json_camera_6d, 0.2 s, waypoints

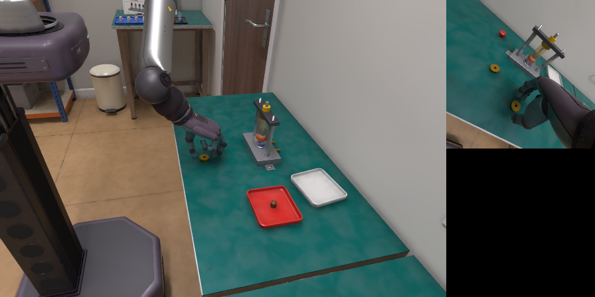R -51 11 752, -4 80 59, 97 -10 21, 36, tips 15 21 125, 24 72 126, 6 72 126, -10 40 66, -22 39 59. Base. Camera 485, 5 -81 -59
{"arm": {"position": [-0.051, 0.011, 0.752], "rotation": [-0.231, -0.585, 0.777, 0.972, -0.102, 0.211], "gripper": 0.036, "thumb": [0.015, 0.021, 0.125], "index": [0.024, 0.072, 0.126], "middle": [0.006, 0.072, 0.126], "ring": [-0.010, 0.040, 0.066], "little": [-0.022, 0.039, 0.059]}, "base": [0.000, 0.000, 0.000]}

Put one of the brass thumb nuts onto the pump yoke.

{"arm": {"position": [-0.052, 0.022, 0.760], "rotation": [-0.230, -0.585, 0.777, 0.972, -0.101, 0.212], "gripper": 0.026, "thumb": [0.015, 0.026, 0.125], "index": [0.024, 0.065, 0.126], "middle": [0.006, 0.066, 0.126], "ring": [-0.010, 0.040, 0.065], "little": [-0.022, 0.039, 0.059]}, "base": [0.000, 0.000, 0.000]}
